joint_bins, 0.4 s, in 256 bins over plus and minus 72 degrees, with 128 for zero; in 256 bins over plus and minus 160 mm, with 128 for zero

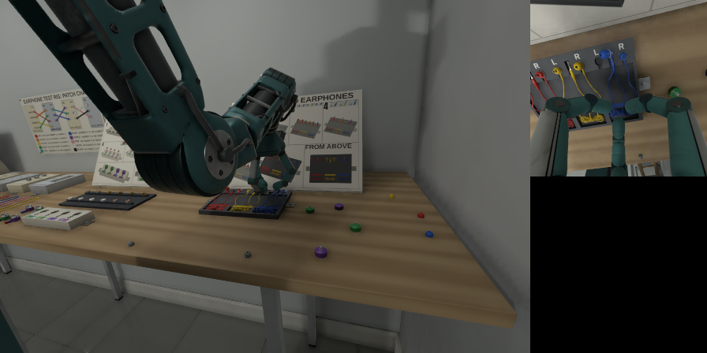R joints -49 18 95 32 -89 130, 317 369 46, 0 0 -100, 28 -96 0, 22, tips 0 -19 136, 17 10 137, -17 10 136. Torso joints 685. Base. Camera 195 -172 255, 20 93 -30, 97 -24 -10

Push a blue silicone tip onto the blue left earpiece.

130 127 117 129 138 120 38 128 128 128 128 128 128 128 128 128 128 128 128 128
